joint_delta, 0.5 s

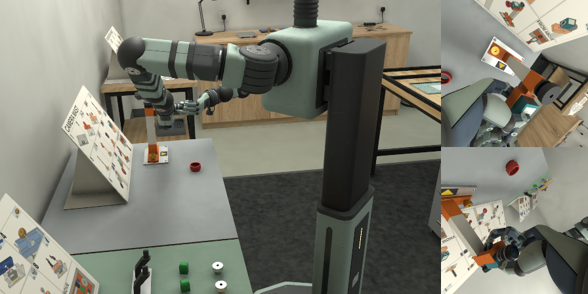R joints 80 31 50 85 -42 -26 165, 532 21 186, 71 70 6, -69 71 -13, 23, tips 13 14 105, 12 64 105, 5 36 62, -9 34 55. L joints 103 36 41 106 -4 14 98, 568 58 181, 65 -76 0, -3 -2 100, 33, tips 13 -14 104, 20 -59 105, 4 -60 105, -8 -37 47. Torso joints 821. Base. Camera -513 1085 710, 57 -71 -42, -79 -62 -3

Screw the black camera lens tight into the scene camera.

R702453358665650759210499t500501500i500500500m500500500r500500500 L500500500500500499500485t503465488i498520494m500517493r500500500 B500500500
